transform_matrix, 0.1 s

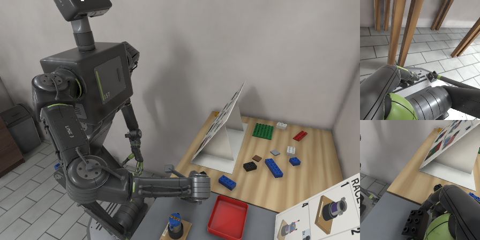R 434 -138 811, -40 3 -92, 9 100 0, 28, tips 15 16 125, 15 74 125, 7 45 63, -10 42 56, -22 42 51. L -9 111 556, -35 -70 -63, -94 27 21, 96, tips 15 12 123, 21 -106 124, 4 -106 125, -12 -107 122, -28 -104 102. Base. Camera 621 -651 1464, -30 80 -53, 94 33 -4
right matrix: -0.913 0.086 -0.399 0.434 0.079 0.996 0.033 -0.138 0.400 -0.002 -0.917 0.811; gripper: 0.028; thumb: 0.015 0.016 0.125; index: 0.015 0.074 0.125; middle: 0.007 0.045 0.063; ring: -0.010 0.042 0.056; little: -0.022 0.042 0.051
left matrix: -0.022 -0.938 -0.347 -0.009 -0.662 0.273 -0.698 0.111 0.749 0.214 -0.627 0.556; gripper: 0.096; thumb: 0.015 0.012 0.123; index: 0.021 -0.106 0.124; middle: 0.004 -0.106 0.125; ring: -0.012 -0.107 0.122; little: -0.028 -0.104 0.102
base: 0.000 0.000 0.000

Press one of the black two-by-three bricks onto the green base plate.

right matrix: -0.880 0.084 -0.467 0.434 0.077 0.996 0.033 -0.138 0.468 -0.007 -0.884 0.800; gripper: 0.013; thumb: 0.016 0.032 0.122; index: 0.017 0.058 0.122; ring: -0.011 0.042 0.056
left matrix: -0.022 -0.938 -0.346 -0.009 -0.662 0.273 -0.698 0.111 0.749 0.214 -0.627 0.556; ring: -0.013 -0.107 0.122
